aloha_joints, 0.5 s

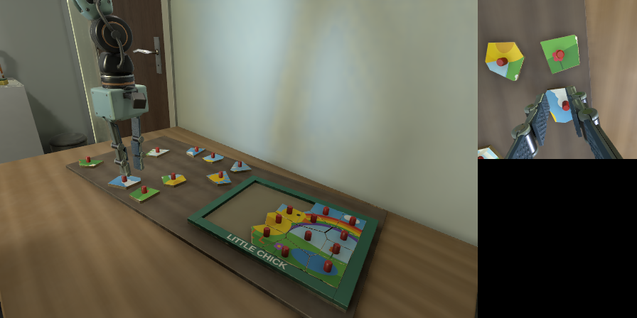R joints -43 42 -22 122 39 23 64, 397 162 789, 1 0 -100, -96 -27 -1, 28. Torso joints 358. Base. Camera 168 -403 1061, 67 62 -41, 69 -72 4
[-0.748, 0.725, -0.379, 2.131, 0.679, 0.394, 1.118, 0.20, 0.358, 0.000, 0.000, 0.000]

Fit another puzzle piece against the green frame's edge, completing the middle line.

[-0.804, 0.748, -0.373, 2.125, 0.718, 0.392, 1.174, 0.20, 0.358, 0.000, 0.000, 0.000]
